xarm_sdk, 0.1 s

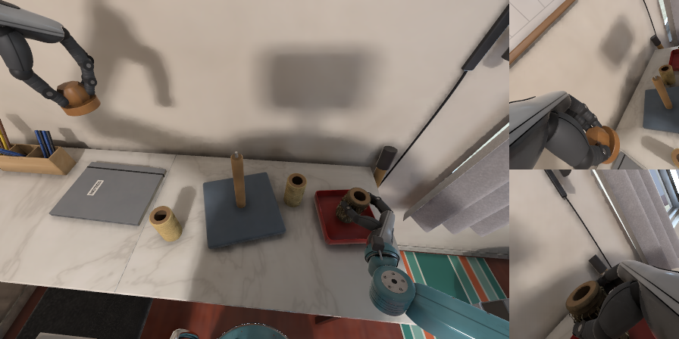R 477 -237 91, 84 48 -26, 50 -87 0, 46, tips 16 15 124, 21 76 125, 4 77 126. L 444 322 402, 0 0 -100, -91 42 0, 26, tips 15 -26 124, 21 -66 125, 4 -69 125. Base. Head 5 50. Camera 155 6 582, 64 5 -77, 8 -100 0
right.set_servo_cartesian([477.2, -237.1, 90.6, -179.8, -75.0, 29.8])
right.set_gripper_position(411)
right.move_thumb(16.3, 15.2, 124.3)
right.move_index(20.9, 76.0, 125.1)
right.move_middle(3.8, 77.1, 125.6)
left.set_servo_cartesian([444.2, 321.8, 401.7, -179.9, 0.0, -114.7])
left.set_gripper_position(232)
left.move_thumb(15.0, -26.1, 123.6)
left.move_index(20.8, -65.8, 124.8)
left.move_middle(3.9, -68.7, 125.1)
base.move(0.0, 0.0, 0.0)
head.move(4.8, 50.0)

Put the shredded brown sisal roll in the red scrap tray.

right.set_servo_cartesian([478.1, -236.1, 84.4, -182.3, -74.1, 32.2])
right.set_gripper_position(279)
right.move_thumb(18.3, 55.2, 111.3)
right.move_index(20.4, 51.7, 118.2)
right.move_middle(4.9, 59.0, 120.3)
left.set_servo_cartesian([444.1, 321.8, 401.8, -179.9, 0.0, -114.7])
left.set_gripper_position(99)
left.move_thumb(16.7, -53.1, 113.7)
left.move_index(19.9, -49.9, 119.8)
left.move_middle(4.8, -56.3, 120.2)
base.move(-0.2, 0.0, 0.0)
